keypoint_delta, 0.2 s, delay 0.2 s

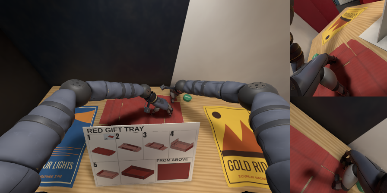R 190 641 540, -1 99 -12, 4 12 99, 25, tips 16 20 106, 16 75 107, 6 43 74, -10 40 66, -21 39 60. L 103 624 399, 2 100 1, -100 2 4, 96, tips 15 12 123, 21 -106 124, 4 -104 126, -13 -107 122, -28 -104 102. Base. Head 0 49. Camera 1440, 0 75 66, 100 0 0

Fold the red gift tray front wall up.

R497495498510500503510499494t500500500i501498500m500500500r500500500l500500500 L505512501490494497490504497t500500500m497491500r500500500 B500500500 E500501
